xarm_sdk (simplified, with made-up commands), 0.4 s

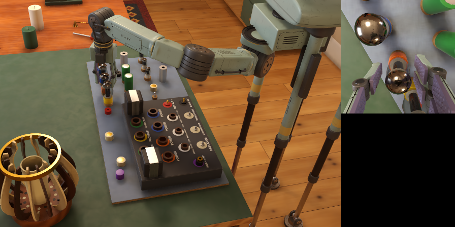R 770 -89 73, 0 0 -100, -91 41 0, 47. Base. Camera 881 1125 952, -22 -73 -65, -97 24 6
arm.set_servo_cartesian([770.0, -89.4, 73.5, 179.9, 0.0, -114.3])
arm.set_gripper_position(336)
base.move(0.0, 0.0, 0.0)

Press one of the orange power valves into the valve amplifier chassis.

arm.set_servo_cartesian([769.9, -89.5, 70.9, 179.9, 0.0, -114.3])
arm.set_gripper_position(0)
base.move(-0.2, -0.1, 0.0)
